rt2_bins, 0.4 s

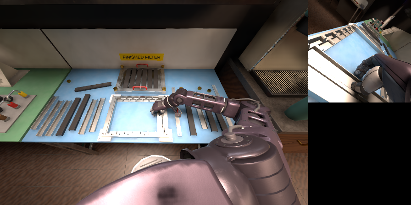R 383 -140 19, 3 7 -100, 39 92 7, 17, tips 13 23 104, 20 53 105, 5 53 105, -8 34 53, -18 32 49. Base. Head -20 56. Camera 117 -27 574, 53 -19 -83, -34 -94 0

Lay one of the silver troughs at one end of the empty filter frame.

0 127 124 150 128 128 128 206 128 131 128 128 128 128 128 128 128 128 128 129 128 128 129 128 128 128 128 128
